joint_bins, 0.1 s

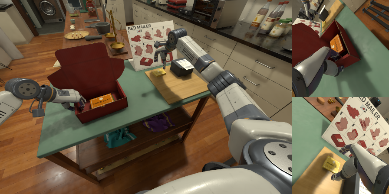R joints 67 43 -45 63 57 -70 6, 724 -399 879, 0 0 -100, 100 4 0, 86, tips 15 -4 124, 24 97 125, 7 97 125, -10 40 66, -22 40 59. L joints 66 41 -64 92 87 -67 -40, 589 129 825, 15 6 -99, -17 99 3, 5, tips 14 -39 123, 23 -58 125, 6 -60 125, -10 -43 56, -22 -42 51. Torso joints 575. Base. Camera 123 -33 1288, 63 -28 -72, -40 -91 0

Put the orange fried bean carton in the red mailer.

125 127 128 127 128 132 127 228 128 128 128 128 128 128 128 128 128 128 128 128 128 128 128 128 128 128 128 128 128 128 0 128 128 128 128 128 128 128 128 128 128 128 128 128 128 128 128 128 128 128
